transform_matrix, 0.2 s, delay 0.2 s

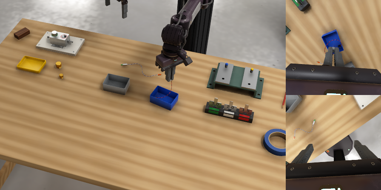R 442 44 232, 0 0 -100, 0 -100 0, 110. L 496 457 158, 0 0 -100, 99 -11 0, 5. Camera 1352 1314 1305, -45 -53 -72, -77 64 1
right matrix: 1.000 0.001 -0.002 0.442 0.001 -1.000 -0.002 0.044 -0.002 0.002 -1.000 0.232; gripper: 0.110
left matrix: 0.114 0.993 0.002 0.496 0.993 -0.114 -0.004 0.457 -0.004 0.003 -1.000 0.158; gripper: 0.005

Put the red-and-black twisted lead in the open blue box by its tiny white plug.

right matrix: 1.000 0.001 -0.001 0.442 0.001 -1.000 -0.001 0.044 -0.001 0.001 -1.000 0.232
left matrix: 0.031 1.000 0.001 0.490 0.999 -0.031 -0.005 0.445 -0.005 0.001 -1.000 0.149; gripper: 0.000
